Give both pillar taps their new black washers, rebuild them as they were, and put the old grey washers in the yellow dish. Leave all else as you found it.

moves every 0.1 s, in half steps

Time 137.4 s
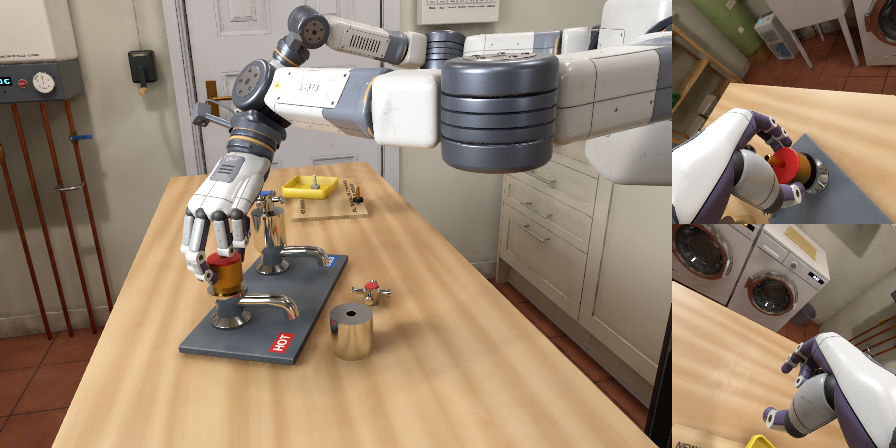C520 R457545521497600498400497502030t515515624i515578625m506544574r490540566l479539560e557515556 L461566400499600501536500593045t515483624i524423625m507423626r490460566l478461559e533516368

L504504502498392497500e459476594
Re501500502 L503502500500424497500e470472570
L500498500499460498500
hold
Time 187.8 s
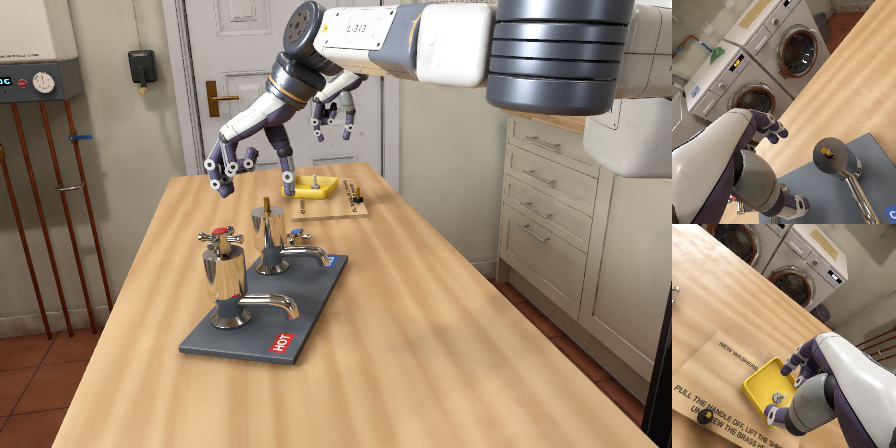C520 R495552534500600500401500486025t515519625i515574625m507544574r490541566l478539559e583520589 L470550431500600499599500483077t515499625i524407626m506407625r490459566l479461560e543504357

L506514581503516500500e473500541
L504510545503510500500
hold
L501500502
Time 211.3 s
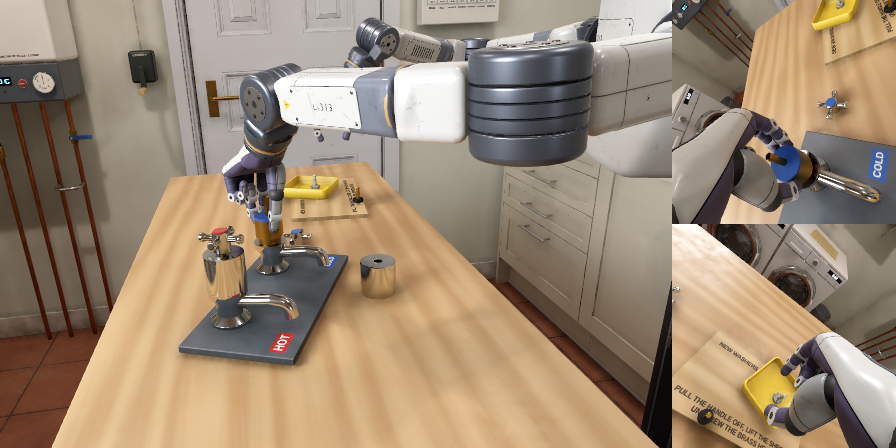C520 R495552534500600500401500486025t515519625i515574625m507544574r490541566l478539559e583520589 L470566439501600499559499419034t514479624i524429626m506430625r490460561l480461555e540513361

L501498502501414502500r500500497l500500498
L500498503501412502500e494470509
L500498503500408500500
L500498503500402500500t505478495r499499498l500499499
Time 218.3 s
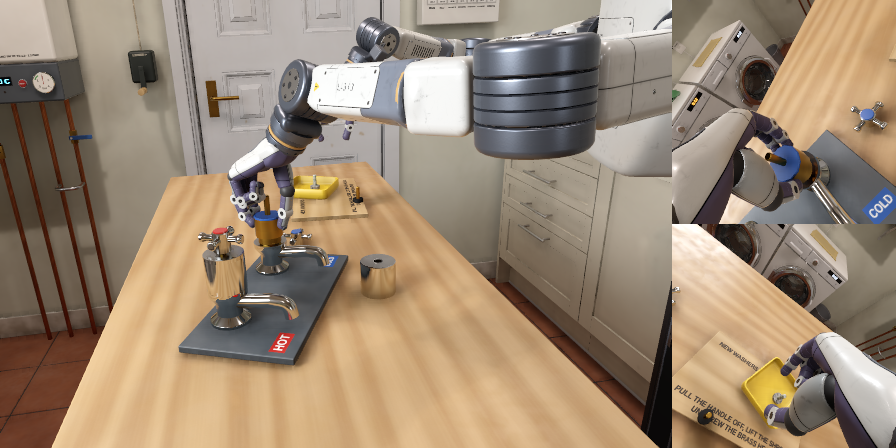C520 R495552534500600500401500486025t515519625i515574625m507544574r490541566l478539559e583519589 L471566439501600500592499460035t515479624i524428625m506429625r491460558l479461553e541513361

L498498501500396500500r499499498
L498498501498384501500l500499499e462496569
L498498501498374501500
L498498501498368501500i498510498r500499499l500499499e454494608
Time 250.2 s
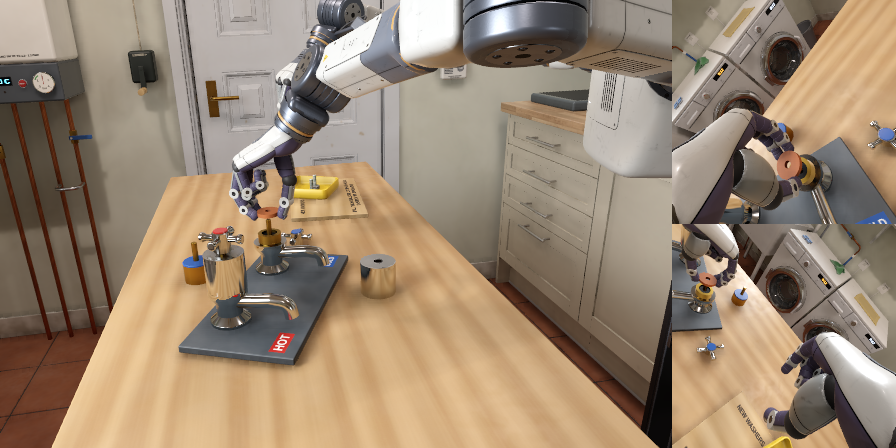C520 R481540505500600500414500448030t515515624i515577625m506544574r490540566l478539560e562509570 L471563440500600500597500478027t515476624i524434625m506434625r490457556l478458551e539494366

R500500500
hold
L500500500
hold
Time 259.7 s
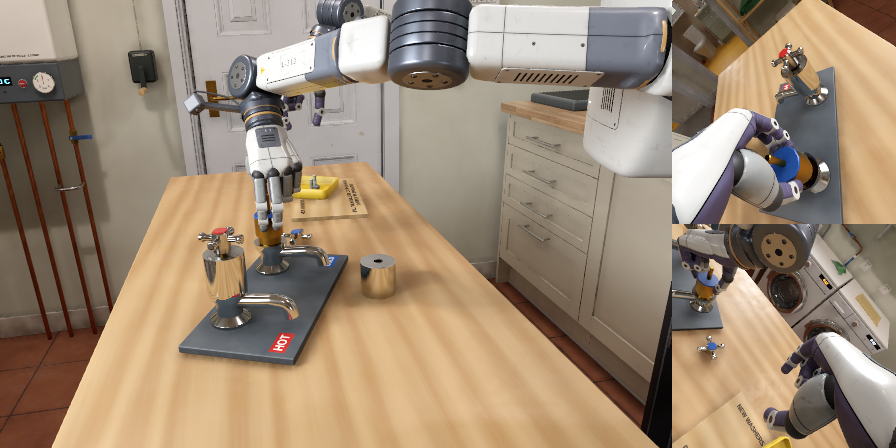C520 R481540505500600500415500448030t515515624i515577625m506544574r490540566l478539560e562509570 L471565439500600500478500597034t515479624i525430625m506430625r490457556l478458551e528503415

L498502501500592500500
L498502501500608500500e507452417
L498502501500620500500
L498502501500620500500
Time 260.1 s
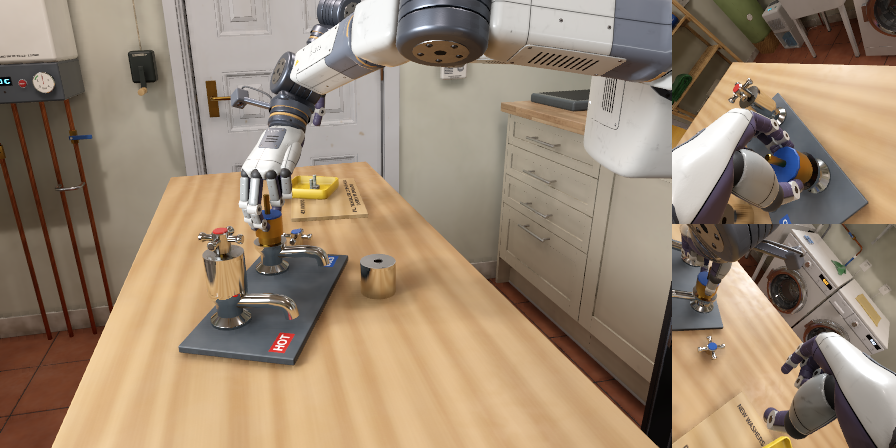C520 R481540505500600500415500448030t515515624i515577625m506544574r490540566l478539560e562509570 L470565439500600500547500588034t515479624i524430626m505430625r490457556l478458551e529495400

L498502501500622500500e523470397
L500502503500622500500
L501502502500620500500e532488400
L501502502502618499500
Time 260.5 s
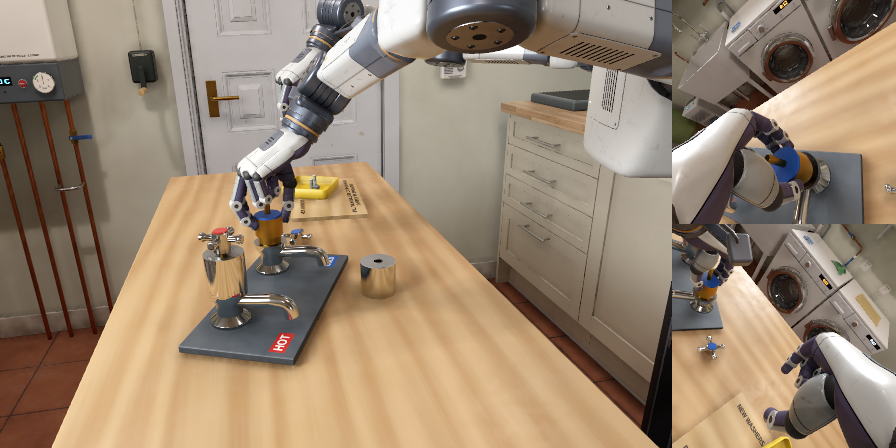C520 R481540505500600500415500448030t515515624i515577625m506544574r490540566l478539560e562509570 L471566439500600499596500527034t516479624i524430626m505430625r490457556l478458551e533491380

L501502502502616499500e535508413
L501502502503612500500e531508431
L501502502501600502500
L501500502501586502500e514510469
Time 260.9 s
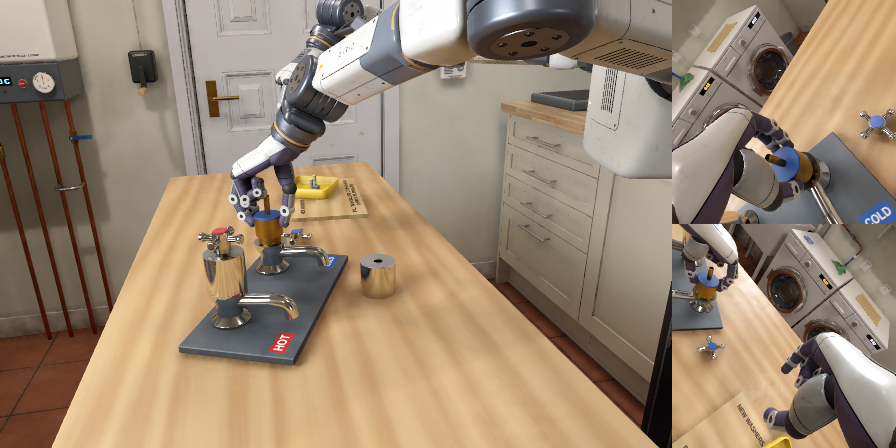C520 R481540505500600500415500448030t515515624i515577625m506544574r490540566l478539560e562509570 L471566440500600499591500458034t516479624i524430626m505430625r490457556l478458551e539492366

L501500502500578500500
L501500502502574499500e501546482
L501500502502576499500e496578485
L501500502500578500500e492592496
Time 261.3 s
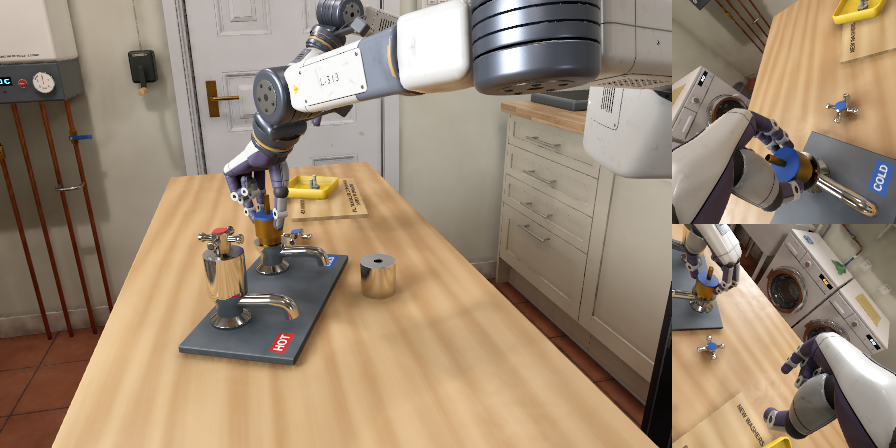C520 R481540505500600500415500448030t515515624i515577625m506544574r490540566l478539560e562509570 L471566440501600500560500420034t516479624i524430626m505430625r490457556l478458551e540500362

Re501500502 L501500502500584500500e486600515
L500502500500596500500t501479495i498511497e477588543
L502502499500608500500
L502502499501614502500
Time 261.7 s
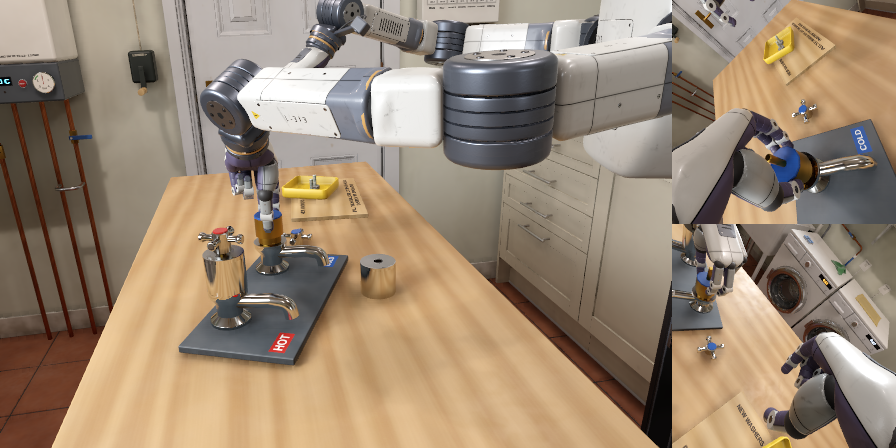C520 R481540505500600500415500448030t515515624i515577625m506544574r490540566l478539560e562509570 L471566440501600500500500400034t516479624i524430626m505430625r490457556l478458551e536516369

L502502499501614502500
L502502499500604500500
L502502499498582501500e470482616
L502502499498546501500
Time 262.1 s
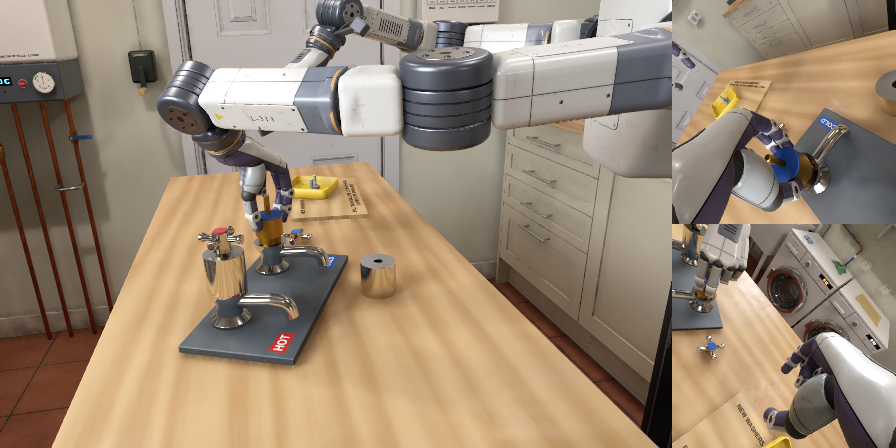C520 R481540505500600500415500448030t515515624i515577625m506544574r490540566l478539560e562509570 L471566440500600501442501419034t516480624i524430625m505430625r490457556l478458551e529516392

L502500499498518501500t500478494
hold
hold
L498500501497498500500t501480495i499509498m501509497
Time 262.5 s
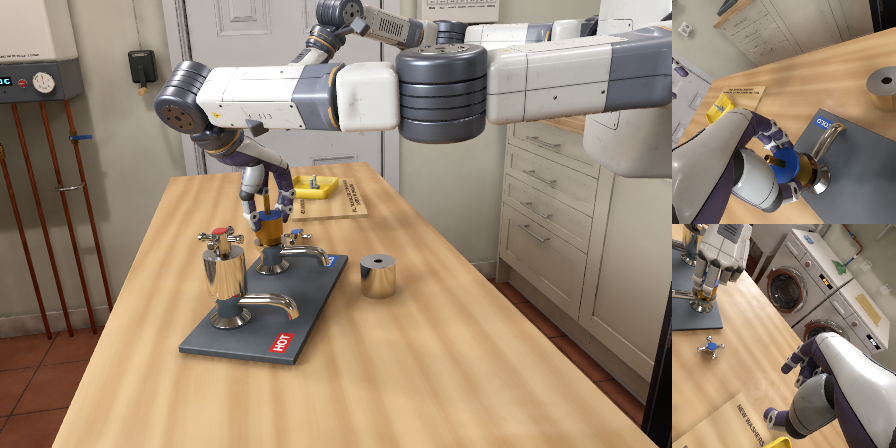C520 R481540505500600500415500448030t515515624i515577625m506544574r490540566l478539560e562509570 L471566439500600501438501421034t514480624i524431625m505430625r490457556l478458551e528515395

L497502500497492500500t501491499i499504499m500504499
L497502500498468501500t500501500i500499500m500499500
L497502500498440501500t500502500i500497500m499497500
L498502497498410501500t500504500i500495500m500495500e533506375
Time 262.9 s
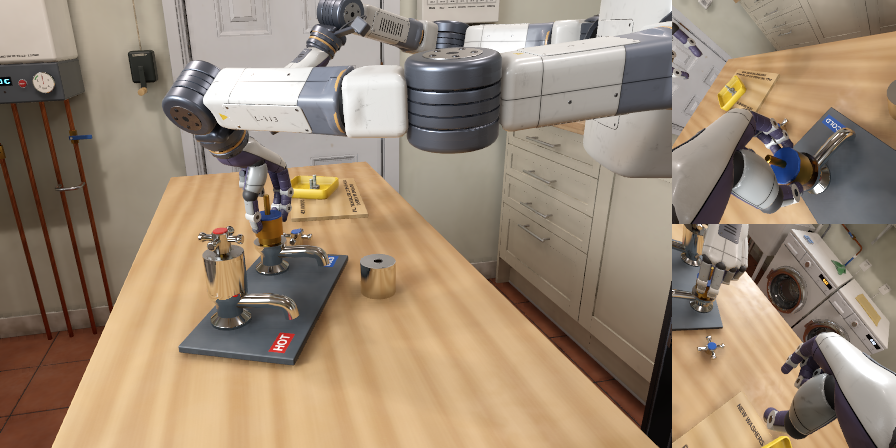C520 R481540505500600500415500448030t515515624i515577625m506544574r490540566l478539560e562509570 L471566440500600500460500408039t514482624i524428625m505428625r490457556l478458551e529516388

L498500497500392500500
L500498497501388502500t500502500e548484381
L501496502501390502500i500498500m500498500r500501502l500501501e541464409
L501498502501400502500t501499500i500498500r500500504l500502505
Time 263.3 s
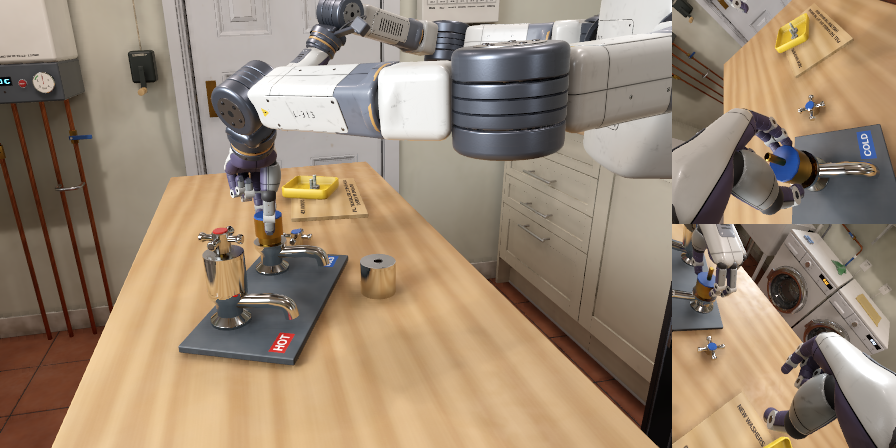C520 R481540505500600500415500448030t515515624i515577625m506544574r490540566l478539560e562509570 L471566439501600499531499405045t514485624i524424625m505424625r490458557l478459551e537514366

L500498500501410502500m501499500r500501504l500501504
L500500500501418502500r500503504l500501503e516454475
L498498501501420502500r500502504l501501504
L500500500501420502500r500501505l501501504e501452504
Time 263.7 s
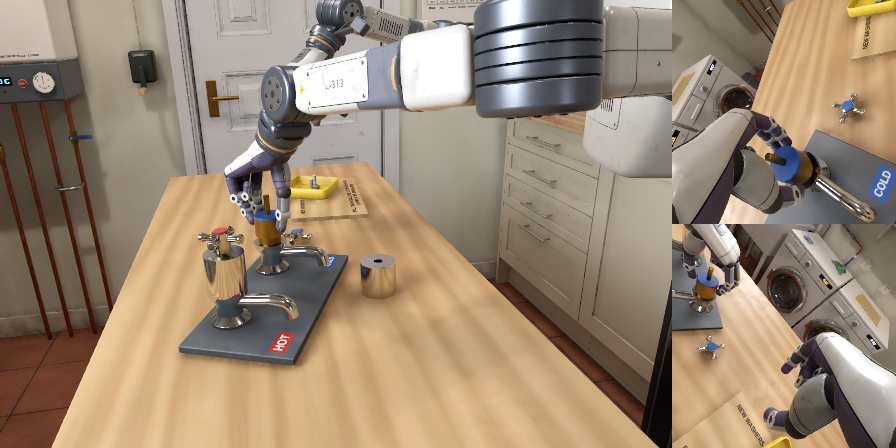C520 R481540505500600500415500448030t515515624i515577625m506544574r490540566l478539560e562509570 L471566439500600500576500435045t515484624i524423625m506424625r490460563l478461557e541505361

L501500502500418500500l501500504
L500500500500412500500l500500502
L498500501502402499500r500500501e477484543
L497500500500392500500
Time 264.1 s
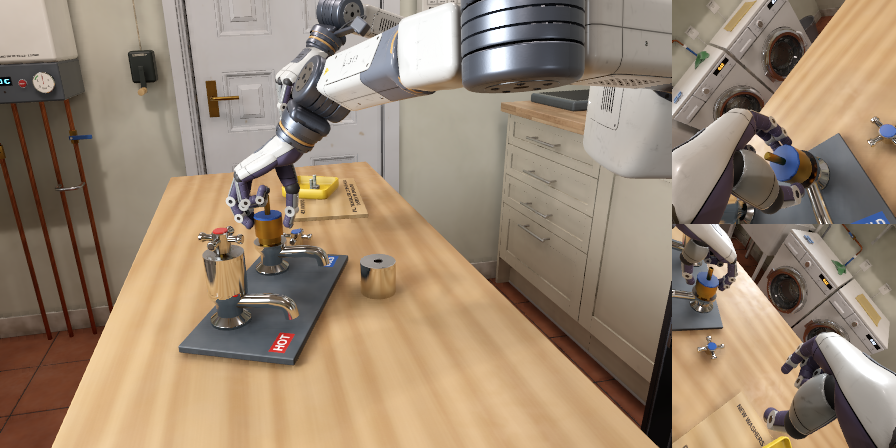C520 R481540505500600500415500448030t515515624i515577625m506544574r490540566l478539560e562509570 L471566439501600500599500489045t515484624i524423625m506424625r490460566l478461560e539500365

L498498501500384500500e462490582
L498500501500380500500
L500500503500378500500e463502603
L501502502499378498500
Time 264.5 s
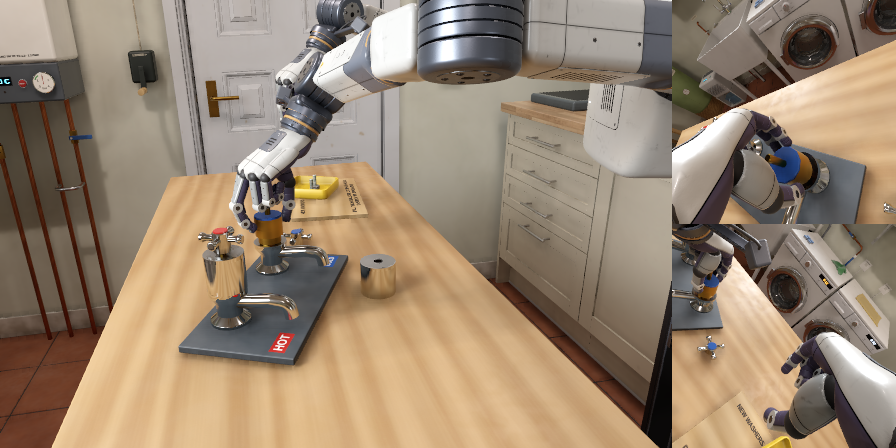C520 R481540505500600500415500448030t515515624i515577625m506544574r490540566l478539560e562509570 L470566439499600501578500563045t515484624i524423625m506424625r490460566l478461560e532499381

L501502502499378498500
L503502500499378498500e480528609
L503502500500378497500e486518611
L501502502500386497500
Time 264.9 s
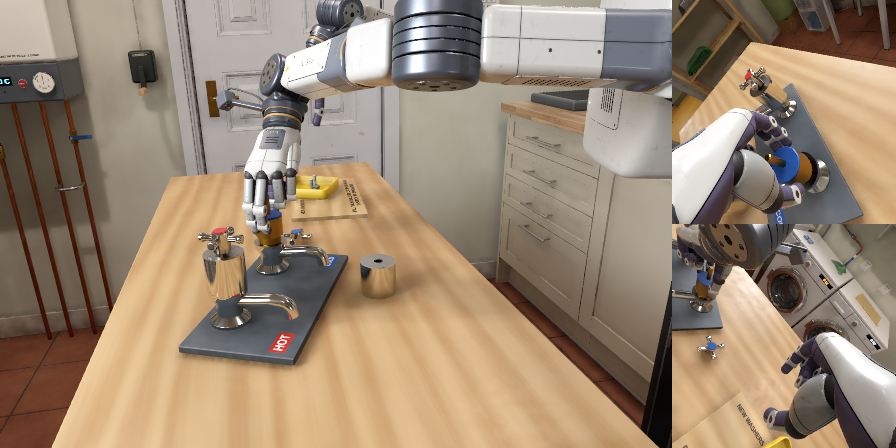C520 R481540505500600500415500448030t515515624i515577625m506544574r490540566l478539560e562509570 L471566439500600500509500600045t515484624i524423625m506424625r490460566l478461560e528503401

L501500502499400498500e500524593
L503502500499428498500
L502500499500462500500
hold
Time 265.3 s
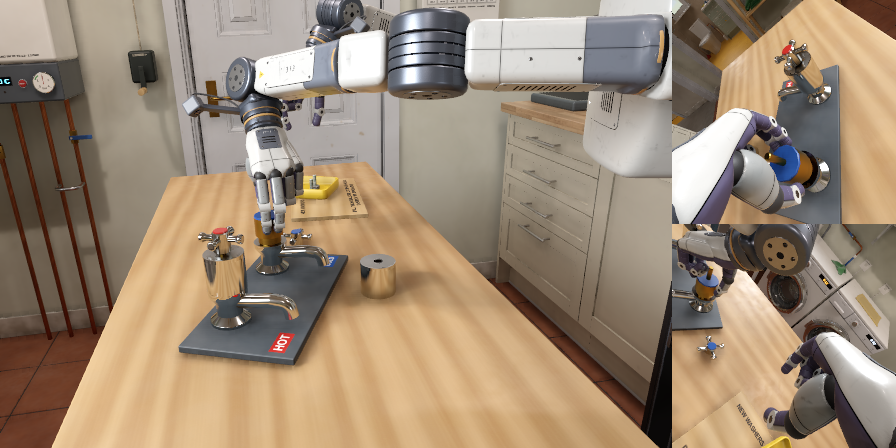C520 R481540505500600500415500448030t515515624i515577625m506544574r490540566l478539560e562509570 L471566440500600500467500594045t515484624i524423625m506424625r490460566l478461560e528507415

hold
L500500500
Lt500495500i500505500m500505500
hold
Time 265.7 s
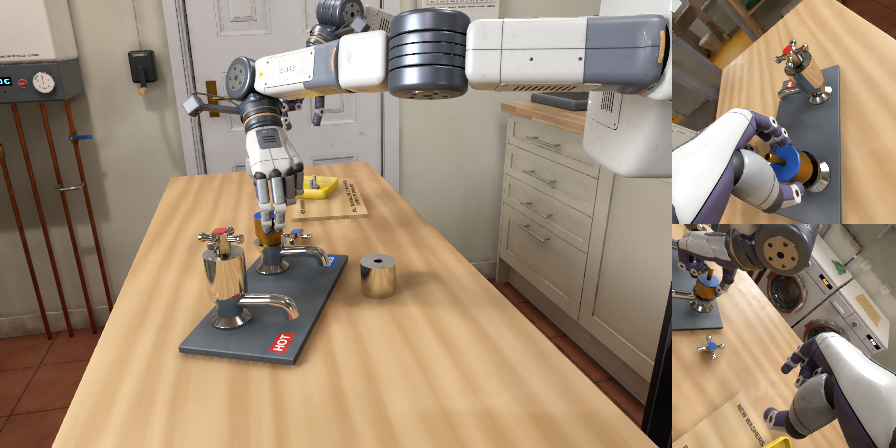C520 R481540505500600500415500448030t515515624i515577625m506544574r490540566l478539560e562509570 L471566439500600500467500595040t515481624i524426625m506426625r490460566l478461560e528507415

L500500500500502500500t500495500i500505500m500505500
L500500500500506500500t500501500i500501500m500501500
L500500500500510500500t500493499i499504499m500504499r500500499l501500499
L498500501500530500500t501484497i499508499m500507498r500500497l501500497
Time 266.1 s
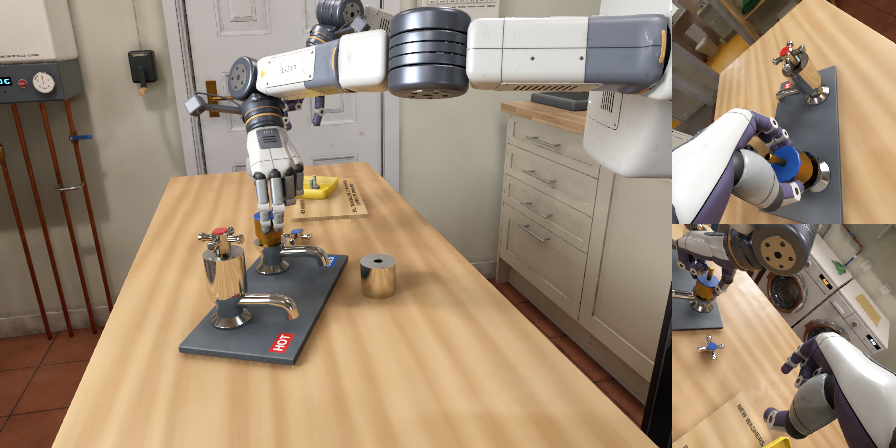C520 R481540505500600500415500448030t515515624i515577625m506544574r490540566l478539560e562509570 L471566439500600500472500596037t515480624i524427625m506428625r490460565l479461559e527507414

L498500501500558500500t501478495i499511498m499510497
L499500498500588500500r500500497l501500497e502462426
L499500498500606500500t501479494i499512497m500512496r500500497l501499497
L499500498500616500500
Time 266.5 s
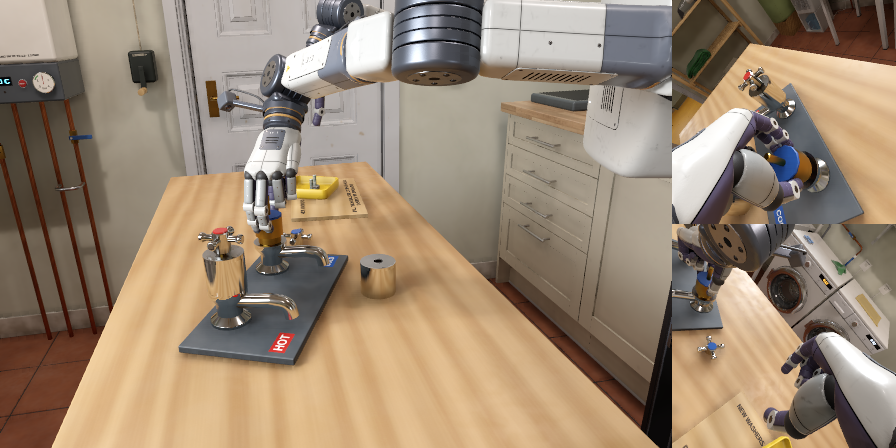C520 R481540505500600500415500448030t515515624i515577625m506544574r490540566l478539560e562509570 L471566439500600500530500595034t516478624i524429625m506429625r490460561l479461555e528501402

L500498500500620500500r500500497l500500498e518464398
L500498500500620500500l500500498
L500498500500620500500i498510498r500499497l500500498
L500498500502618499500e534494396
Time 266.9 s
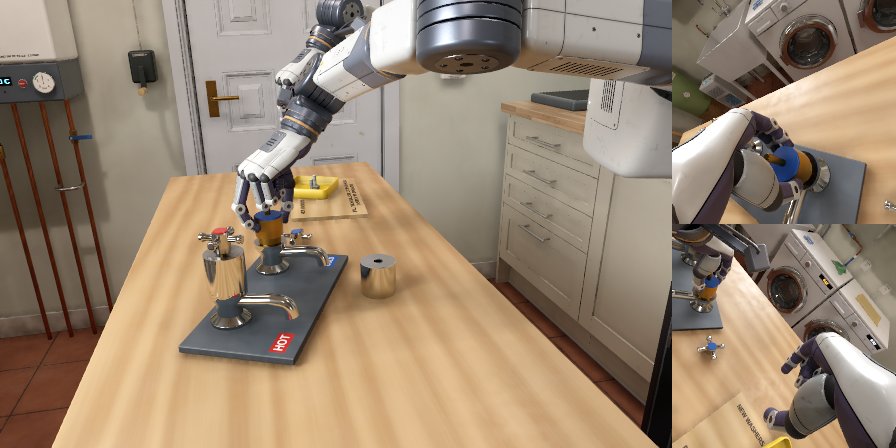C520 R481540505500600500415500448030t515515624i515577625m506544574r490540566l478539560e562509570 L471566439500600499589500545034t516478624i524429625m506429625r490459558l479460553e532496383

L500498500503618500500
L500498500503616500500t500478495r499499499l500499499e539502413
L500498500501616502500e535502431
L500498500500604500500
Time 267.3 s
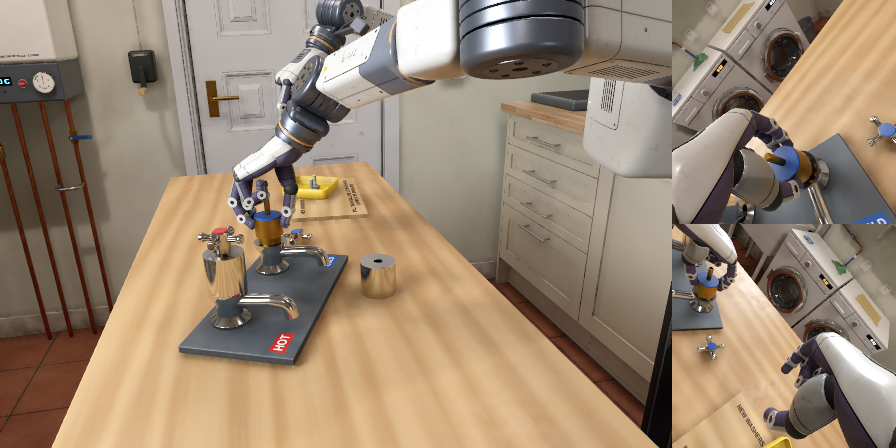C520 R481540505500600500415500448030t515515624i515577625m506544574r490540566l478539560e562509570 L471566439500600499595500470034t516478624i524428625m506429625r490458557l479460552e538496366

L500498500500590500500r500499499l500499499e515510471
L500498500502578499500
L500498500503576500500
L498498501503578500500e495564496
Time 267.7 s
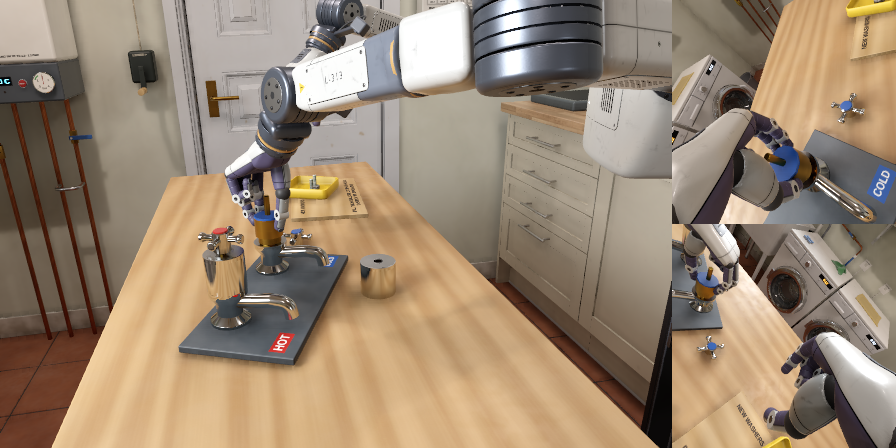C520 R481540505500600500415500448030t515515624i515577625m506544574r490540566l478539560e562509570 L471566439500600500567500425034t515478624i524428625m506429625r490458556l478459551e541500362

L498498501500578500500e489580506
L500498500500584500500e482590529
L499500498500596500500
L499500498500608500500
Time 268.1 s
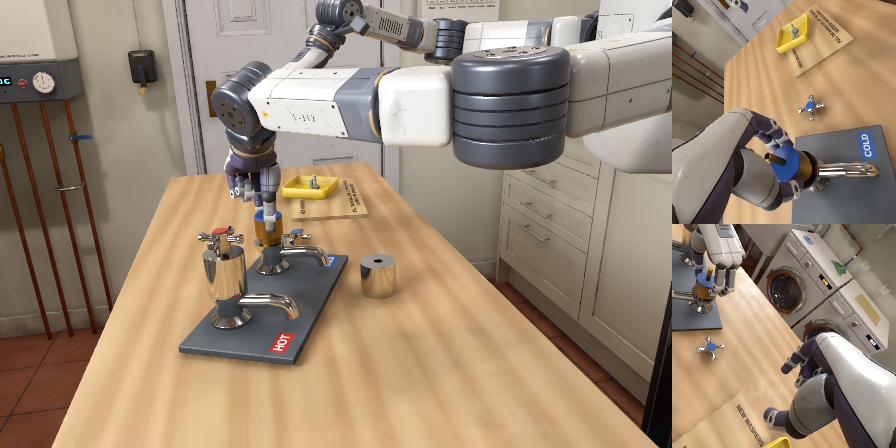C520 R481540505500600500415500448030t515515624i515577625m506544574r490540566l478539560e562508570 L471566439501600500514500401034t516478624i524428626m506429625r490458556l478459551e538515366

L500500500501616502500
L500500500500612500500
L500500500500600500500
L500500500498574501500
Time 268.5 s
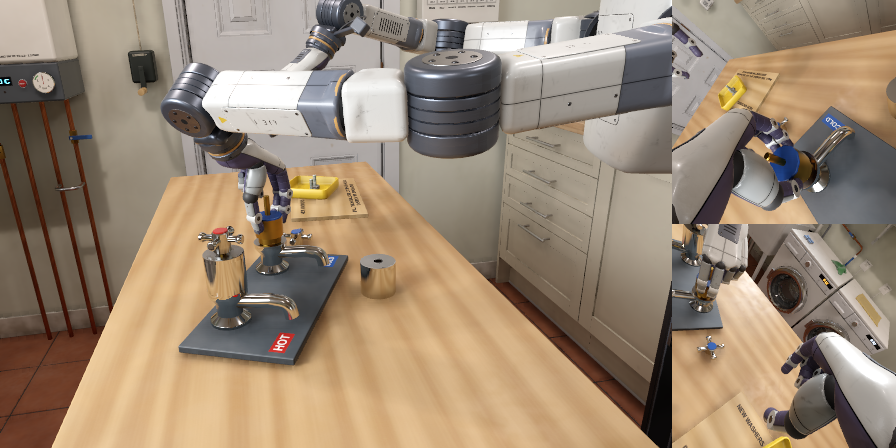C520 R481540505500600500415500448030t515515624i515577625m506544574r490540566l478539560e562508571 L471566439500600501448501414034t516478624i524428626m506429625r490458556l478459551e530517388

L500500500498542501500
hold
hold
hold
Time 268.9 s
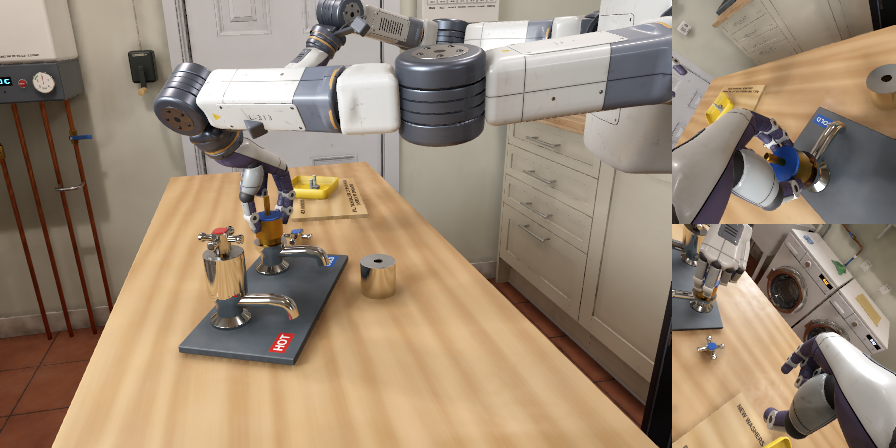C520 R481540505500600500415500448030t515515624i515577625m506544574r490540566l478539560e562508570 L471566439500600500438500421034t516478624i524429625m506429625r490458556l478459551e528516397

L500500500499498498500t499483496i499509498m500509497
L500500500499492498500t500493499i499503499m500503499
L500500500500468500500t500501500i500499500m500499500
L500500500498440501500t500503500i500497500m500497500
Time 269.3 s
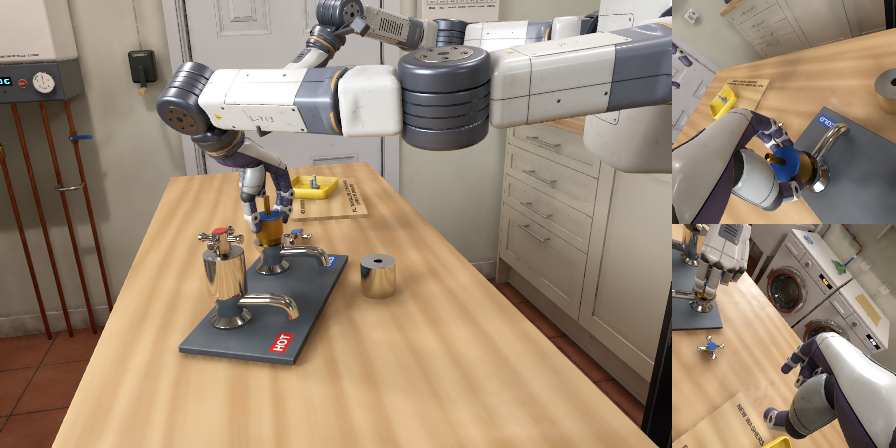C520 R481540505500600500415500448030t515515624i515577625m506544574r490540566l478539560e562508571 L471566440500600499449500414038t515480625i525427625m506427625r490458556l478459551e529517394

L500500497500410500500t500504500i500495500m500495500
L499498498500392500500t500504500i499495500m500495500r500502503l501502502e545506371
L500498497501388502500t500502500i499497500m500497500r500502506l500502505
L501498502501390502500i499500500m500499500r500500505l500501504
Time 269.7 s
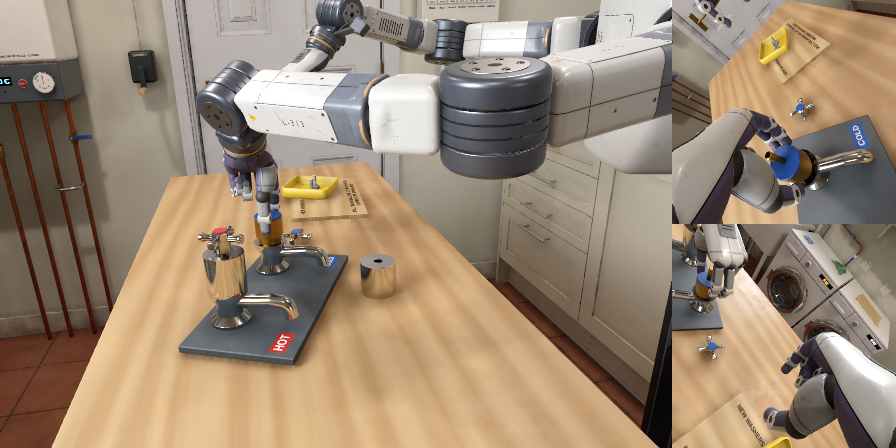C520 R481540505500600500415500448030t515515624i515577625m506544574r490540566l478539560e562508571 L471566439500600499515499401046t515484625i524422625m506422625r490460560l478461554e536518371

L501500502503398500500i500501500m500501500r500500503l500500503
L501500502503406500500r500500502e523470455
L500500500501412502500r500500502l501500502
L501498502501410502500r500500502e506480488
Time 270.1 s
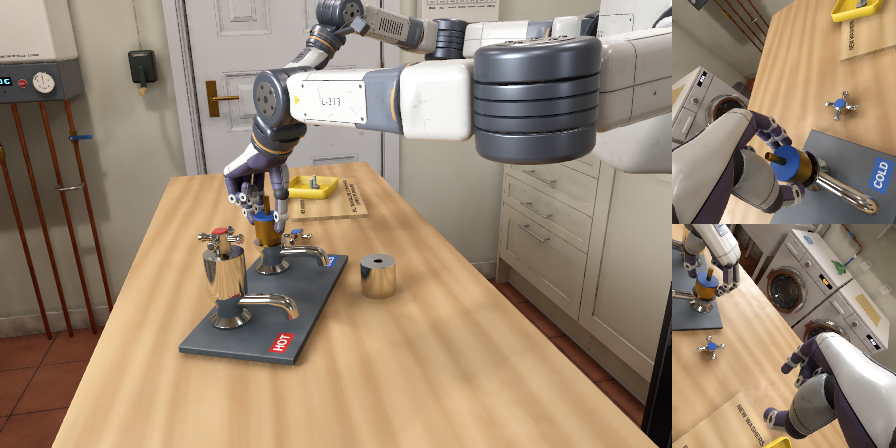C520 R481540505500600500415500448030t515515624i515577625m506544574r490540566l478539560e562508571 L471566439500600499570499428045t515484625i524423625m506423625r490459563l479461557e541513360

L501500502500410500500r500500502l500500502
L498500501500404500500r500500502l500500502
L498500501500396500500
L497498502501388502500e468496554
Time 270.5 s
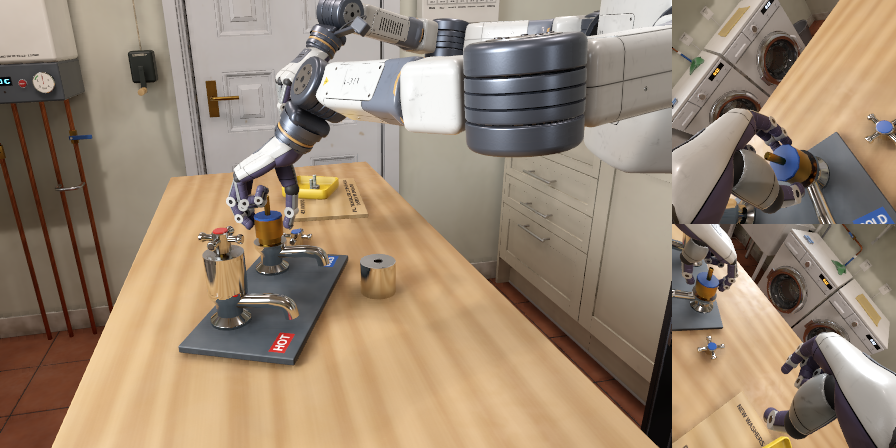C520 R481540505500600500415500448030t515515624i515577625m506544574r490540566l478539560e562508571 L471566439501600500599499485045t515484625i524423625m506423625r490459565l478461559e539512363

L498498501500382500500r500501501
L497500500500378500500
L500500500499378498500e459502604
L500502500499378498500
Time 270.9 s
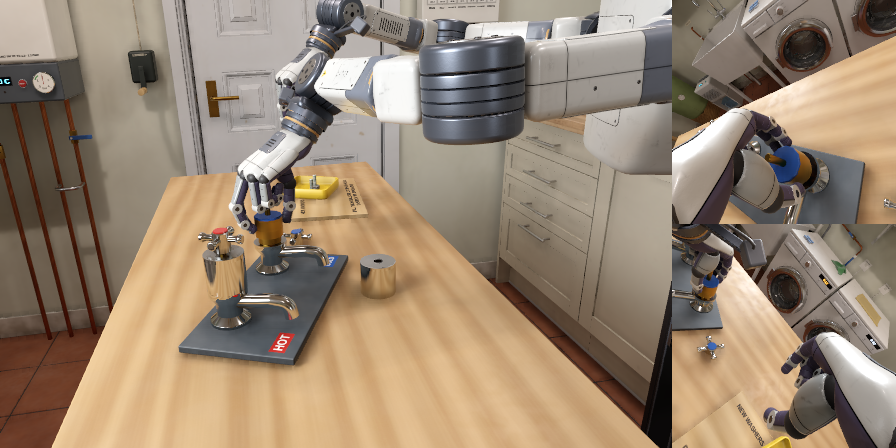C520 R481540505500600500415500448030t515515624i515577625m506544574r490540566l478539560e562508570 L471566439500600501580500559045t515484625i524423625m506423625r490460566l478461559e532513378

L500500500499378498500e470504613
L503504500498378497500
L503502500498378497500
L503502500498384497500
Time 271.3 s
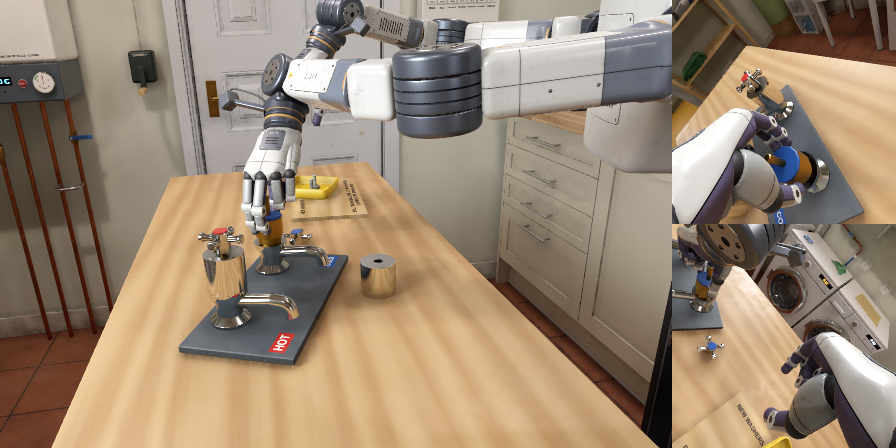C520 R481540505500600500415500448030t515515624i515577625m506544574r490540566l478539560e562508571 L471566439500600500513500599045t515484625i524423625m506423625r490460566l478461559e528515399

L503502500499396498500
L500496500498420501500e499448581
L500496500500454500500
hold
